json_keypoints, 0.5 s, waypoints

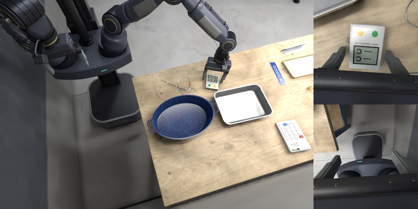R 377 1 324, 0 0 -100, 0 -100 0, 110. L 409 622 19, 23 -13 -97, -47 -88 1, 86. Camera 819 210 819, -40 9 -91, 27 96 -2
{"right": {"points": [377.6, 1.7, 444.2, 377.2, 66.5, 324.1, 377.3, -63.5, 324.3]}, "left": {"points": [381.4, 636.9, 134.7, 383.8, 574.8, 19.1, 433.4, 668.7, 18.4]}}

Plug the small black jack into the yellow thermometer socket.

{"right": {"points": [377.1, 13.0, 435.8, 376.1, 76.5, 316.7, 386.0, -47.1, 315.2]}, "left": {"points": [381.2, 636.1, 151.8, 384.4, 574.7, 35.9, 431.5, 669.8, 35.4]}}
